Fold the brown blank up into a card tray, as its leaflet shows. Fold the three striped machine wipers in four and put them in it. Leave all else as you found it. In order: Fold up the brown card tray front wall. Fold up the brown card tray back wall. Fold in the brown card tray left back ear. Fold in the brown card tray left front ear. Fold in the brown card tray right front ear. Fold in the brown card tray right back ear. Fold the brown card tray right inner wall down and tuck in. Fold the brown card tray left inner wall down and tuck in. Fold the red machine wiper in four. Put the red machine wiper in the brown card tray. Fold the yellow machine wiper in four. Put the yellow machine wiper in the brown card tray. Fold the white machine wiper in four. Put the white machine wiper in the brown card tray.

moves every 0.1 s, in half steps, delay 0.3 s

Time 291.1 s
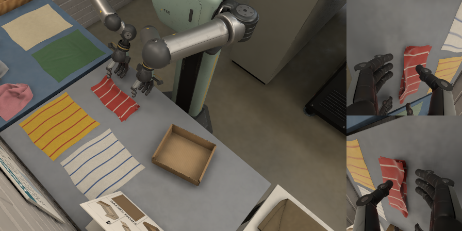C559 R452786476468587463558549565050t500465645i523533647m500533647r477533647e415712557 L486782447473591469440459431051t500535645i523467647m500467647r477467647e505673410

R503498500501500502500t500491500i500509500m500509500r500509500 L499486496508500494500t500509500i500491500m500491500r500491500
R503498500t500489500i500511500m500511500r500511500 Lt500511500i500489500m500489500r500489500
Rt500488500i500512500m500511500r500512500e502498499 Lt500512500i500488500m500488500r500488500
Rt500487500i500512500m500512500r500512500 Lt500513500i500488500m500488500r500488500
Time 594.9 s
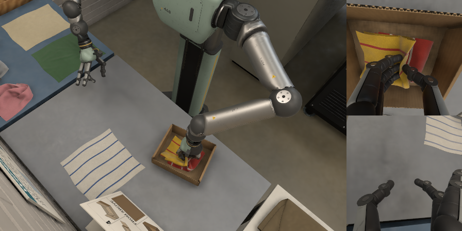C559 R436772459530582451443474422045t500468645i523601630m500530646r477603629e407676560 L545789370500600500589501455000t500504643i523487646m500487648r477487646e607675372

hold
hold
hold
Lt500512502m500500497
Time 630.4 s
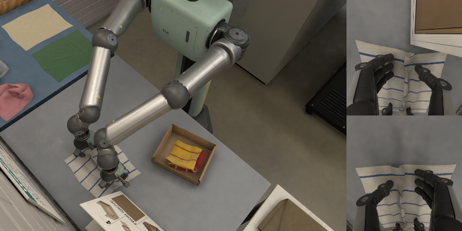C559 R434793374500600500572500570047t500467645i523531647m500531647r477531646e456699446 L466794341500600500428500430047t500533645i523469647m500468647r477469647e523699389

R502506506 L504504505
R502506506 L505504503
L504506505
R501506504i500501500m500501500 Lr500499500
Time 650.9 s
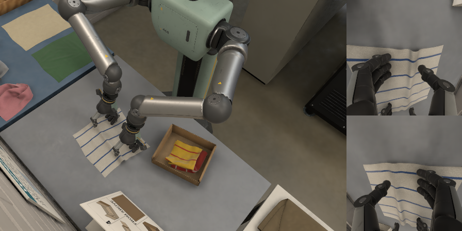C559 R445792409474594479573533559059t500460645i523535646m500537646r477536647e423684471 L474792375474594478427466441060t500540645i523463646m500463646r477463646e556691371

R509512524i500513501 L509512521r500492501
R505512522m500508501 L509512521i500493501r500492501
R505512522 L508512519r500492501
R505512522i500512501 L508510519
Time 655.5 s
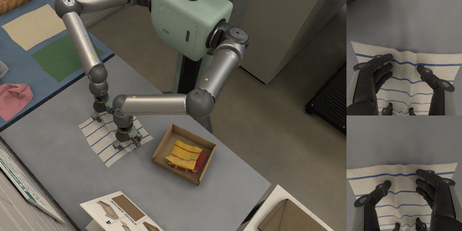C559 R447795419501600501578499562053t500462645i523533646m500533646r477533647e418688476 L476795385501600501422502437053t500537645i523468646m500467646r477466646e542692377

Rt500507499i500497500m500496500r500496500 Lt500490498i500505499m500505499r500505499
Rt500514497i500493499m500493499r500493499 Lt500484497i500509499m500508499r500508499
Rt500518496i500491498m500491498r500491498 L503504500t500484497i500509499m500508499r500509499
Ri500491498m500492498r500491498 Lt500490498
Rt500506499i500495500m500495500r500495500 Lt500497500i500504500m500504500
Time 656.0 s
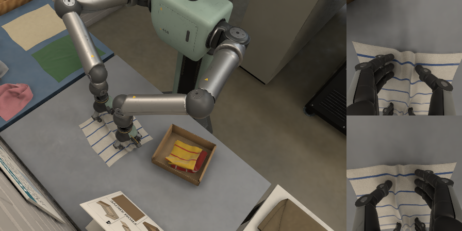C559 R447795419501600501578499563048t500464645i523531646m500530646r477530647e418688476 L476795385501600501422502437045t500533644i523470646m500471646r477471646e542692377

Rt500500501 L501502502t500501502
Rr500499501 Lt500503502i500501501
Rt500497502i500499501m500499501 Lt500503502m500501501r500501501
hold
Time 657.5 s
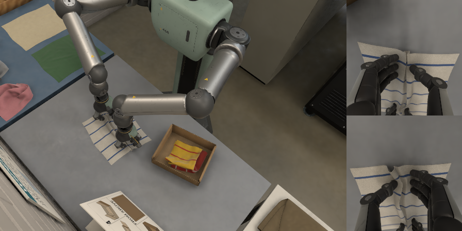C559 R448795419501600501578498563026t500476644i523521646m500520646r477520646e418688476 L476795385502600501422502437024t500521643i523480646m500480646r477480646e542692377

Ri500495500r500495499 Lt500493498i500505500m500505500r500505500
Rt500505499i500496500m500496500r500496500 L501502502t500495499i500504500m500504500r500504500
R500504500t500504500i500496500m500495500r500496500 L501504502t500495499i500504500m500504500r500504500
Rt500504500i500496500 Lt500495499i500504500m500504500r500504500
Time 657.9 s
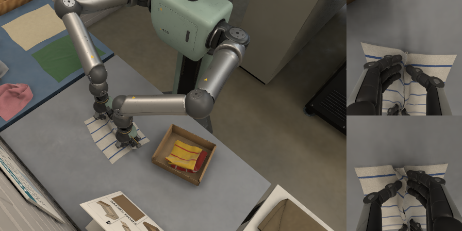C559 R447795419501600501578498563007t500488640i523514644m500513644r477513644e418688476 L476796385502600502422503437006t500511641i523487644m500487644r477488644e542693377

R498506501m500495499r500497499 Li500504500m500505500
R498506501t500505499i500496500m500495499r500497500 Lt500494498m500505499r500503499
Rm500494499r500497500 Li500504499m500506499r500503499
Rt500506498 Lt500493498
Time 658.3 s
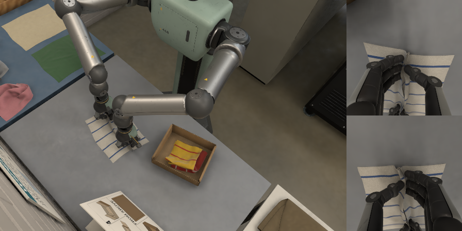C559 R448795419501600501578498563001t500492640i523509644m500510645r477508644e418688476 L476795385502600502422503437001t500508641i523491644m500489644r477492644e542693377

Ri500496499m500493498r500497499
R501504502t500507498 Li500503499
Rm500492498 Lt500493497m500507498r500503499
L503504500
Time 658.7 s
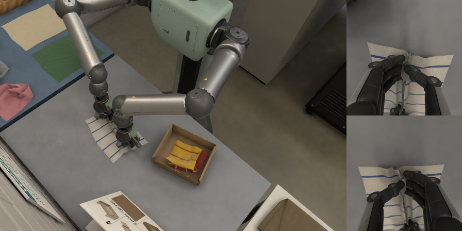C559 R447795419501600501578498563000t500492641i523507645m500510645r477505644e418688476 L476795385502600501422503437001t500508641i523494644m500490645r477494644e542693377

Ri500497499r500498499 Lt500493497i500502500
R500506503t500507497 Lr500503500
Rm500491498r500497499 Lm500508498
R501504502
Lt500492497i500502499r500503499
Rt500508497
R500506503 Lm500508498r500503499
Ri500497499 Lr500504499
R500506503500500500500 Lm500509498
Lt500491496
Rm500490497 Li500502500
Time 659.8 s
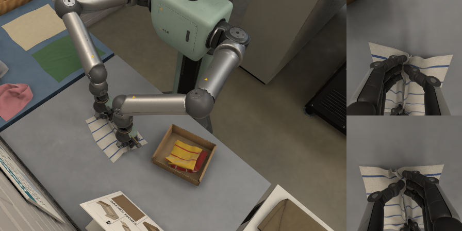C559 R447795419501600501578498563000t500492642i523505644m500510646r477504644e418688476 L476795385502600502422502437000t500507642i523496644m500489646r477495645e542692377

hold
R501502502 L501502502m500509497r500504498
R501498502 L501498502
R501494502r500497500 L501492502498500501500i500502499
R501488502t500509496 L501488502
R501482502 L501482502
R502480503498500501500i500498500r500497499 L501480502498500501500
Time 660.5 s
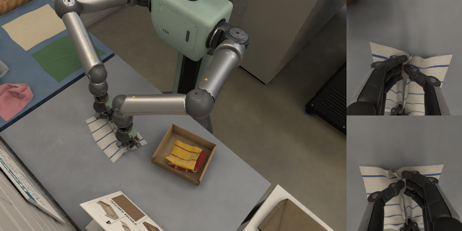C559 R447795419502600501578498563000t500492642i523504644m500510646r477504644e418688477 L476795385502600502422503437000t500508642i523497644m500490646r477496645e542692377

R502480503 L501480502
R501480502 L501480502
R502482499t500510496i500498499m500489496 L501480502e501484502
R502484499500500503500 L501482502498500501500e500480503
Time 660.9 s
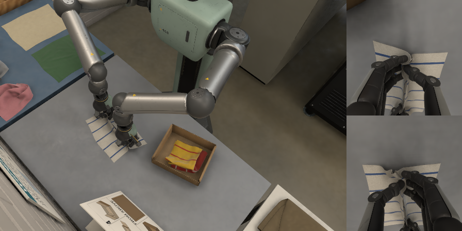C559 R448792419501600501578498563000t500492642i523503644m500510647r477503644e417686477 L476792385501600501422501437000t500507642i523499643m500489646r477496644e543690377

R501484502i500498499 L501484502t500491496e498480504
R502484503i500498499m500488496r500497499 L501486502e498482504
R502488503t500510495 L501490504m500510497e500488503
R501492502i500498500 L500490503
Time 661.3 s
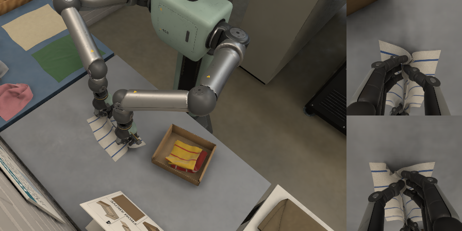C559 R448788419501600500578499563000t500493643i523502644m500511647r477502644e418684478 L476788385501600500422501437000t500507642i523499643m500489646r477496644e543687377

L501494502500500500500t500490496
Ri500498500 Lr500504499
Rm500487495 Li500501500m500511496
R501498502t500511495i500498499 Lt500490495
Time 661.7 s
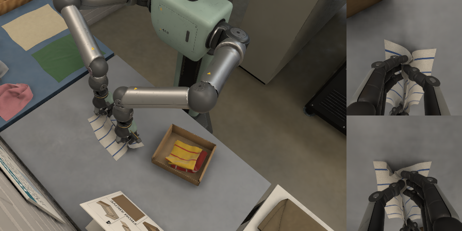C559 R448786419500600500578500563000t500493643i523502644m500511647r477501644e418683478 L476786385501600500422500437000t500507642i523499643m500489647r477496644e543684378

Lm500512496
Rr500497499 Li500493502r500494501
hold
Li500493502r500494501
Li500493502r500495501
Li500494502
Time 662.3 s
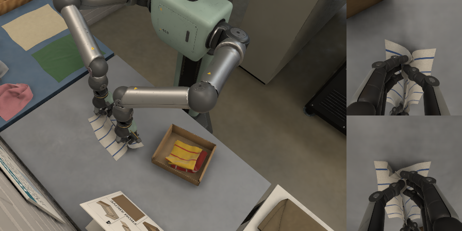C559 R448785419500600500578500563000t500493643i523500644m500511648r477501644e418683478 L476785385500600500422500437000t500507643i523499644m500489647r477495645e543684377

Li500495501
hold
Lr500499500
hold
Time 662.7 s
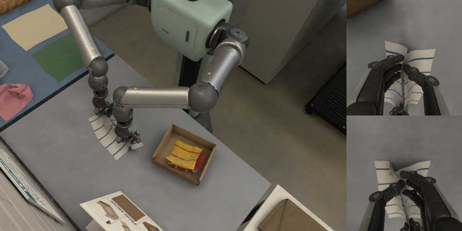C559 R448785419500600500578500563000t500493643i523500644m500511648r477500644e418683478 L476786385501600500422500437000t500506643i523490646m500489648r477489646e543684377

hold
Ri500506502r500506501
hold
Ri500506501r500506501
Ri500506501r500507501
Ri500506501r500507502
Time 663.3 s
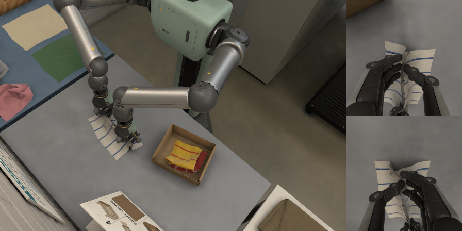C559 R448785419500600500578500563000t500493643i523502644m500511648r477502644e418683478 L476786385501600500422500437000t500506643i523487646m500489648r477487647e543684377

Ri500507502r500507502
hold
hold
Ri500501500
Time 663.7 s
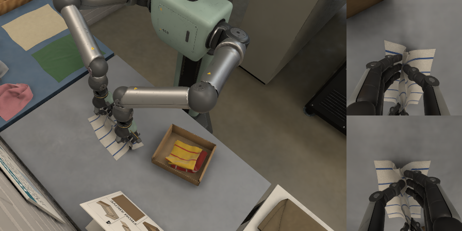C559 R448785419500600500578500563000t500493643i523509646m500511648r477509646e418683478 L476786385501600500422500437000t500506643i523487646m500489648r477487647e543684377

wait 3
R503494500 L501494502
R503488500 L501488502
R501484502 L504484502
R502480503 L504480502
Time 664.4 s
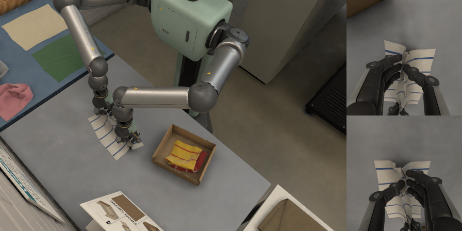C559 R448785419500600500578500563000t500493643i523513647m500511648r477513647e418683478 L476786385501600500422500437000t500506643i523487646m500489648r477487647e543684377

R502476503 L502476503
R502472503 L502472503
R504472505 L505470503
R505470506 L505470503
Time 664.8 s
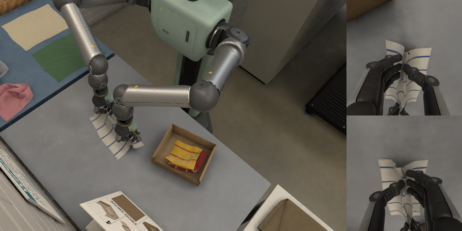C559 R448782419500600500578500563000t500493643i523513647m500511648r477513647e418681479 L476782385500600500422500437000t500506643i523487646m500489648r477487647e544682377

R507470505 L505470506500500503500e507472505
R507470505 L505470506e506464508
R508470507500498500500e507474505 L509470505e505470506
R509470508e508466507 L509470508
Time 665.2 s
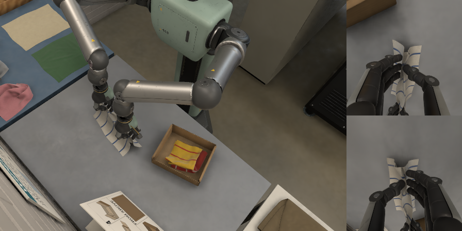C559 R448776419500600500578500563000t500493643i523513647m500511648r477513647e418678480 L477776386500600500422500437000t500506642i523487646m500489648r477487647e545679378

R510472510e511466504 L513472510
R514474512e507476505 L514474512
R517476515e504484505 L517476515
R518478516 L520478515
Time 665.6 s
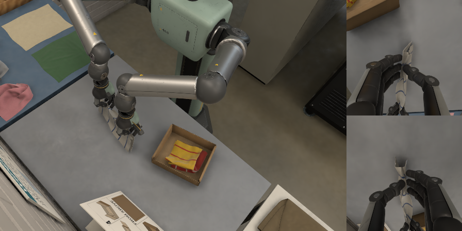C559 R450770421500600500577500563000t500493643i523513647m500511648r477513647e419672482 L478770387499600500422499437000t500506642i523487646m500489648r477487647e548672379

R518480516 L520480515
R520482515 L520482515e511480504
R518486514 L517486515e509476508
R516488513 L516488513e506480508
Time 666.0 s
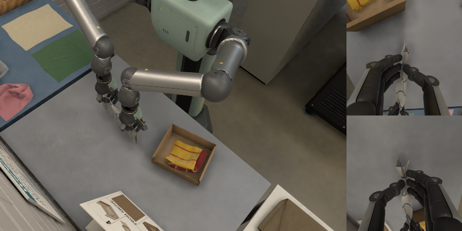C559 R453765423500600500577500563000t500493643i523513647m500511648r477513647e419668483 L482765390499600500422499437000t500506642i523487646m500489648r477487647e551669378

R511490511 L511490511e505490503
R509492508 L509492508e503494500
L507496505
hold
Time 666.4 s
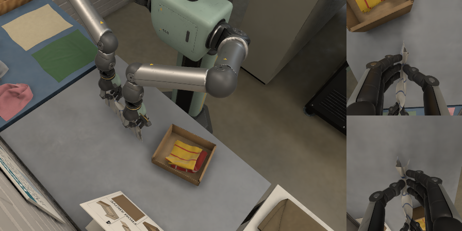C559 R457762426500600500577500563000t500493643i523513647m500511648r477513647e420666485 L485762393499600500422499437000t500506642i523487646m500489648r477487647e554664379

hold
hold
hold
hold
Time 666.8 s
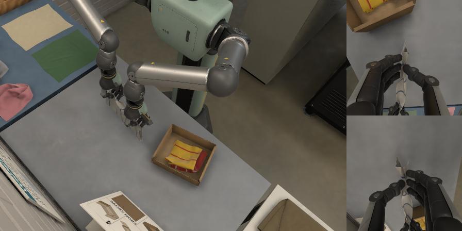C559 R457762427500600500577500563000t500493643i523513647m500511648r477513647e420665485 L486762393499600500422499437000t500506642i523487646m500489648r477487647e555663380

hold
hold
hold
hold
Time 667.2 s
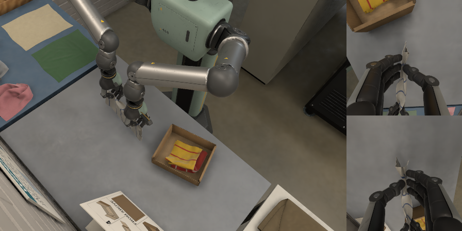C559 R457762427500600500577500563000t500493643i523513647m500511648r477513647e420665485 L486762393499600500422499437000t500506642i523487646m500489648r477487647e555663380

hold
hold
hold
hold
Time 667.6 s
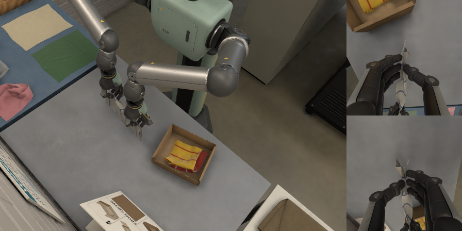C559 R457762427500600500577500563000t500493643i523513647m500511648r477513647e420665485 L486762393499600500422499437000t500506642i523487646m500488648r477487647e555663380

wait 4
L501500502
R501504502 L500504500
R500510500 L500510500
R499514498 L499514498
R496516498498502501500 L497516500
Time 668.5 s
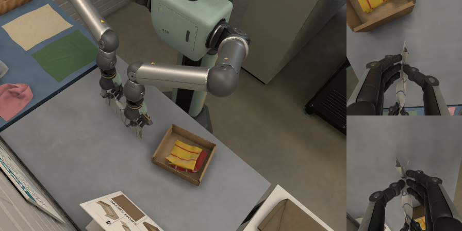C559 R457762427500600500577500563000t500493643i523513647m500511648r477513647e420665485 L486762393499600500422499437000t500506642i523487646m500488648r477487647e555663379

R496516498 L496516498
R495516497 L495516497
R493514495 L493516495
R493514495 L493516495
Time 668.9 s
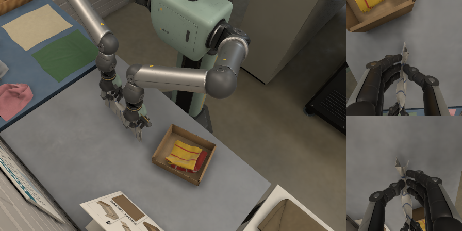C559 R457765426500600500578500563000t500493643i523513647m500511648r477513647e419667484 L485765393500600500422500437000t500506642i523487646m500488648r477487647e554665379

R491514492 L492512493
R488514491 L488512491500500500500
R486512488 L486512488
R483510488 L483512488
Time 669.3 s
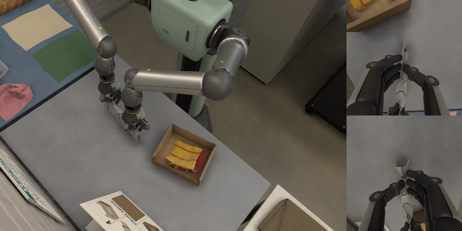C559 R455768425500600500578500563000t500493643i523513647m500511648r477513647e419669483 L484769391500600500422500437000t500505642i523487646m500488648r477487647e552668379

R482510486 L482510486
R482510486 L482510486
R482512486 L482510486500500500500
R482512486502500499500 L482512486502500499500
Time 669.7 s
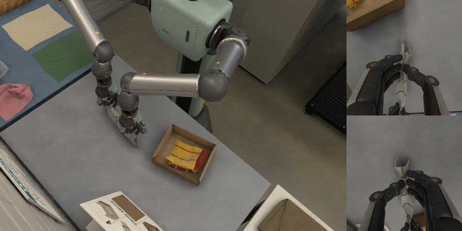C559 R452771422500600500578500563000t500493643i523513647m500511648r477513647e419671482 L480772389500600500422500437000t500505642i523487646m500488648r477487647e549670379

R483512485 L483514488
R484514487500500497500 L484516487500500497500
R484516487500500497500 L484516487502500496500
R483516488503500498500 L483514488
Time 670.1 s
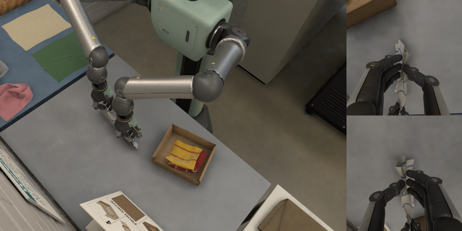C559 R447774419500600500578500563000t500493643i523513647m500511648r477513647e419674480 L476774385500600501422501437000t500505642i523487646m500488648r477487647e544672380

R483514488e509510483 L482514486502500499500
R484514487502500499500e509508485 L484516487502500499500
R484516487502500496500e508514484 L486516488502498496500
R484516487502500496500e506516485 L483514488502500496500
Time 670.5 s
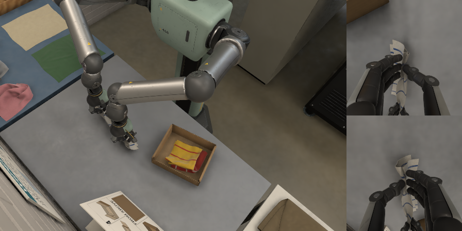C559 R444778415502600502578497563000t500493643i523513647m500511648r477513647e419676478 L472778382503600502422503437000t500505642i523487646m500488648r477487647e539675382

R483516488502500496500 L483516488503500498500
R484516490502500496500 L486518488503500498500
R486516488502500496500 L486516488502500496500
R487516490503500498500 L487514490502500496500
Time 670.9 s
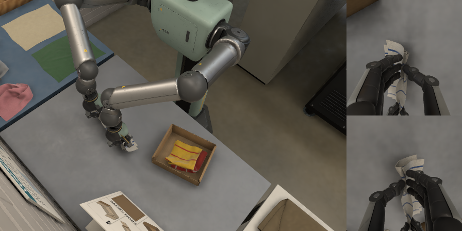C559 R440782412505600504578494563000t500493643i523513647m500511648r477513647e421678476 L468782379505600504422507437000t500505642i523487646m500488648r477487647e533679384

R487514490503500498500 L488516491503500495500
R487514490503500498500 L489514489
R489514489502500496500 L489514489503500498500
R489512489502500496500 L490512490503500498500
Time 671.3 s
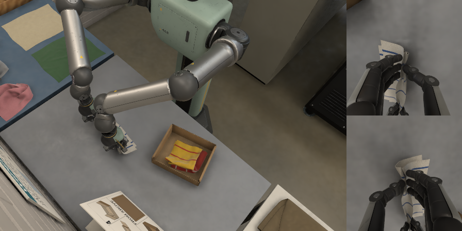C559 R436786410508600506577490562000t500494643i523513647m500511648r477513647e422682473 L465786376508599506423510437000t500505642i523487646m500488648r477487647e527683388

R488510491503500498500 L488510491
R489510493 L489510493500500497500
R489508493502500499500 L491508492
R491506492 L492506493502500499500
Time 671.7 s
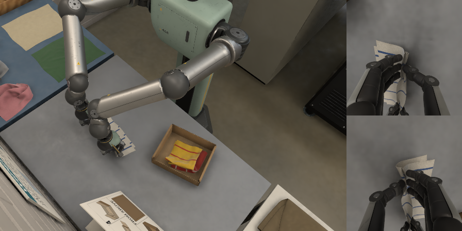C559 R433789407511599508577486562000t500494643i523513647m500511648r477513647e424685469 L462789374511599509423514438000t500505642i523487646m500488648r477487647e520688393

R492506493500500497500 L493506495502498499500
R493506495 L495506497502500499500
R496502498502500499500 L499502498
hold
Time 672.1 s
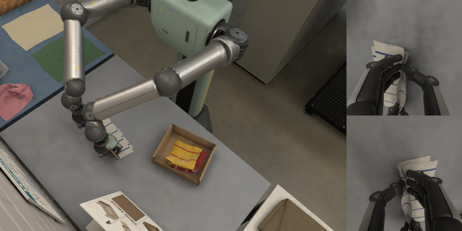C559 R431791405512599510577484562000t500494643i523513647m500511648r477513647e426687466 L459791372513599510423516438000t500505642i523487646m500488648r477487647e515693398

L504498502
hold
hold
hold
